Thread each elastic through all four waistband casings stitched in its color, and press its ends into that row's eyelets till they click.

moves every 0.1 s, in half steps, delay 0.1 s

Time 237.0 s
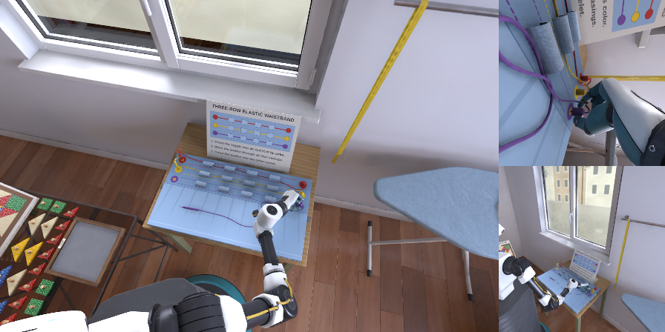C561 R556774356570571494519489597008t514532624i517565626m507545563r490543556l478541551e522724257

R505478503508522523500t501496500i499501500m500498507r500498506l501498505
R505472503507524525500t500506500i498495500m500499509r500499508l501499508
R505470503507524525500t500506500l500500506
R503472502507522525500t500506500i500494500r500500504
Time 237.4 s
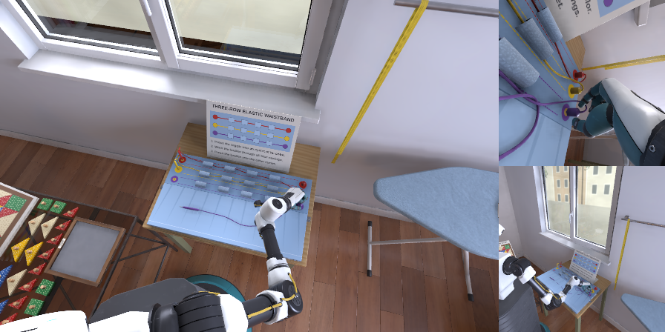C561 R557770357552584487540489591007t515531624i515564626m507543573r490540565l479539559e527719261

R504482500507522525500t500505500i501493500
R504490500507524525500i501493500
R503494499507524525500t500501500i500497499
R503494499505524524500t500507498i501492497m500500499r500500499l500500499
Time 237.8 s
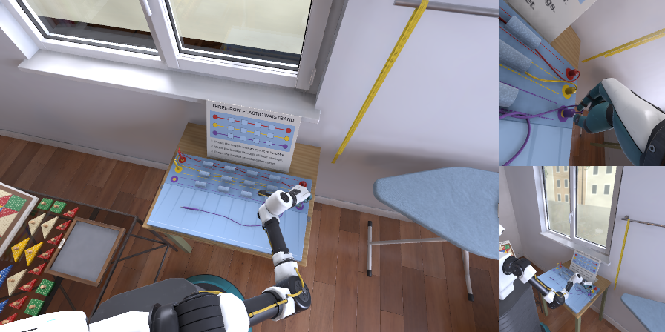C561 R557768357533593485556494582000t515536624i516557626m507543574r490540566l479539560e531715263

R503494499505522524500t500502500i500499500m499500500r500500499l501500500
R503496499506522522500r501500500
R503500499505514515500t501504499i501496499r500501500
R500502500t501513496i502487495m501500497r500500497l500500498
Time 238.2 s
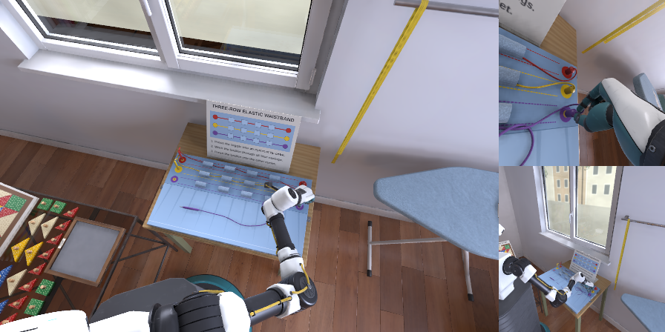C561 R557768357517597484568500573000t515538624i516556626m506543574r491540566l479539560e534711265

R498506499t500499500i500501500m501500500r499500500l499500500
R497508498m500500501
R498512496i500503501r500500502l500500501
R500514496t500498501
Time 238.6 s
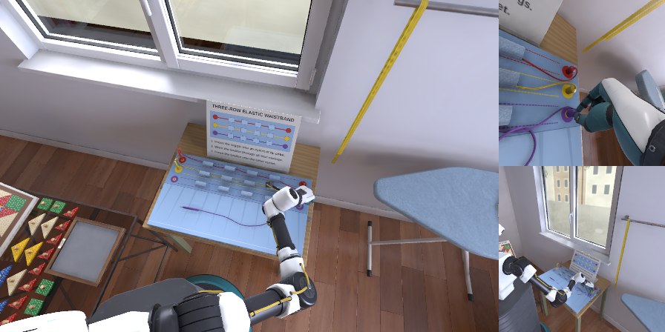C561 R557770357516598485568500573000t515538624i516556625m506543574r490540566l478539560e534712265

R500516496
R499518495
R497520494t502501500i500498500
R497522494t503502500i500498499
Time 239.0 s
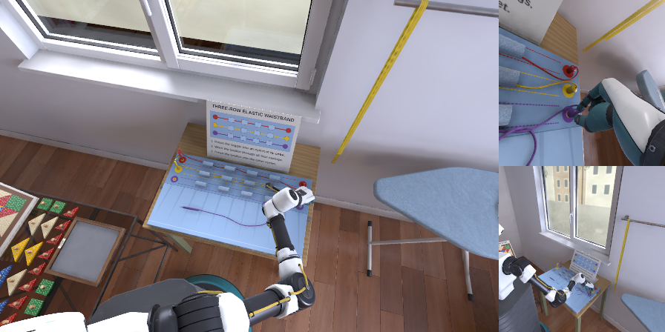C561 R557771357516598486568499573000t513536625i516559626m506543574r490540566l478539560e533713265

Ri500497499
R499514495
Rt503503499i500496499
Rt504503499
Rt504498499i500501499
R499508497t504491499i499508498
